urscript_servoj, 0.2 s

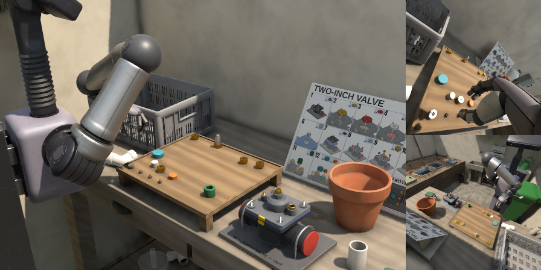R joints 140 4 80 125 101 87 -45, 308 83 184, 4 -2 -100, 93 -36 5, 30, tips 13 18 105, 20 60 106, 6 61 105, -8 34 55. Torso joints 777. Base. Camera -179 -1133 768, 47 78 -42, 85 -53 -4
servoj([2.4410, 0.0725, 1.3987, 2.1887, 1.7713, 1.5260, -0.7895])
rq_move(160)
set_thumb([0.013, 0.018, 0.105])
set_index([0.020, 0.060, 0.106])
set_middle([0.006, 0.061, 0.105])
set_ring([-0.008, 0.034, 0.055])
set_torso([0.777])
set_base([0.000, 0.000, 0.0000])

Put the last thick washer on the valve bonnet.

servoj([2.4035, -0.0321, 1.3786, 2.1846, 1.7119, 1.4678, -0.7184])
set_middle([0.006, 0.060, 0.105])
set_base([0.000, 0.000, 0.0005])
